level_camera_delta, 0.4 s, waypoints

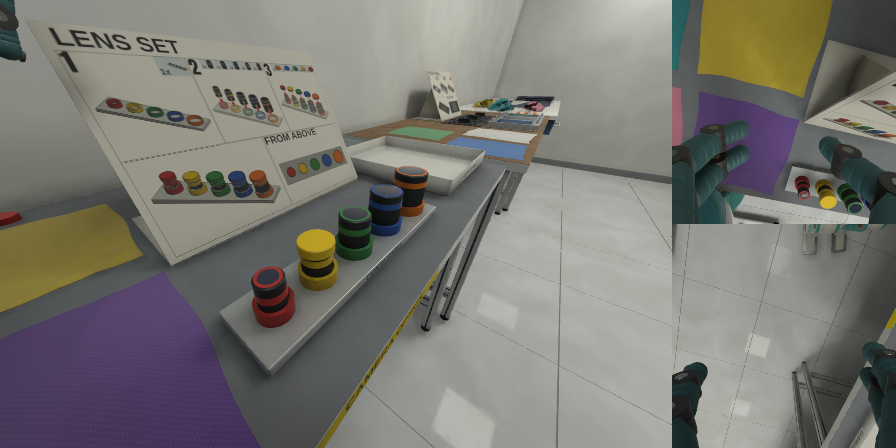R 382 -45 98, 0 100 0, -94 0 34, 126, tips 0 -75 146, 12 74 147, -12 74 147. L -299 -31 209, 1 100 0, 49 -1 87, 59, tips 0 39 146, 12 -37 147, -12 -37 147. Base. Head 20 32. Camera 209, 0 53 85, 100 0 0

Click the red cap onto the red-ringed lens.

R500499500500500500500 L444500499500465501501t500500500i500500500m500499500 B500500500 E499500
